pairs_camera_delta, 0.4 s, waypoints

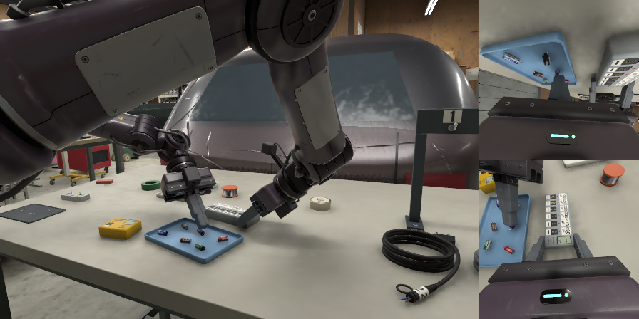R 23 130 682, -57 59 57, 60 -17 78, 55. L -79 133 635, 39 80 -46, 85 -12 51, 0. Camera 275, -3 -98 -19

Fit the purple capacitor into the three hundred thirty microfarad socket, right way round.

R: position x=+0 y=+1 z=+0 rotation rx=-0.2 ry=+0.0 rz=+0.1 grip=-10 | L: position x=-21 y=+3 z=-13 rotation rx=+0.0 ry=+0.0 rz=+0.1
